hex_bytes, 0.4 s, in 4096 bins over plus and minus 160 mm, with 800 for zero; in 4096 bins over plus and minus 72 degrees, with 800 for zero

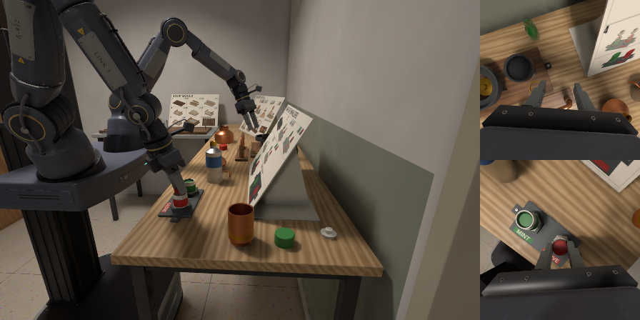R -167 265 588, 24 95 19, 63 0 -78, 28. L 61 179 1067, 36 91 -20, -48 0 -88, 53. Base. Camera 337, 0 30 95, 100 0 0

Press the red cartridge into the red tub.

7F87FF833800800800FFE80080080080080080084A800800800
